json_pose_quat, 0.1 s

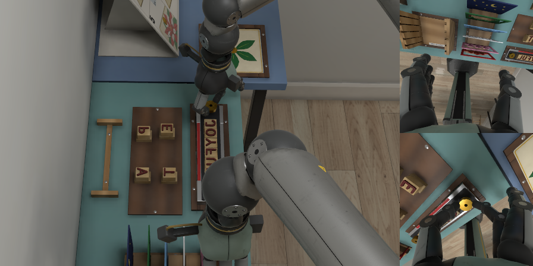R 439 -471 45, 0 -1 -100, -68 -74 1, 22, tips 0 -22 145, 23 81 144, 0 18 146, -23 81 144. L 484 -28 251, 0 0 -100, 0 -100 0, 126, tips 0 76 145, 23 -74 147, 0 -74 147, -23 -74 147. Base. Camera 597 361 1214, -9 -54 -84, -99 9 5
{"right": {"position": [0.439, -0.471, 0.045], "rotation": [0.006, 0.932, -0.363, 0.003], "gripper": 0.022, "thumb": [0.000, -0.022, 0.145], "index": [0.023, 0.081, 0.144], "middle": [0.000, 0.018, 0.146], "ring": [-0.023, 0.081, 0.144]}, "left": {"position": [0.484, -0.028, 0.251], "rotation": [0.001, -1.000, 0.000, 0.001], "gripper": 0.126, "thumb": [0.000, 0.076, 0.145], "index": [0.023, -0.074, 0.147], "middle": [0.000, -0.074, 0.147], "ring": [-0.023, -0.074, 0.147]}, "base": [0.000, 0.000, 0.000]}

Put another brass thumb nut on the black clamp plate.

{"right": {"position": [0.440, -0.472, 0.044], "rotation": [0.006, 0.931, -0.364, 0.003], "gripper": 0.007, "thumb": [0.000, -0.016, 0.143], "index": [0.023, 0.078, 0.145], "middle": [0.000, 0.009, 0.143], "ring": [-0.023, 0.078, 0.145]}, "left": {"position": [0.485, -0.028, 0.250], "rotation": [0.001, -1.000, 0.000, 0.002]}}
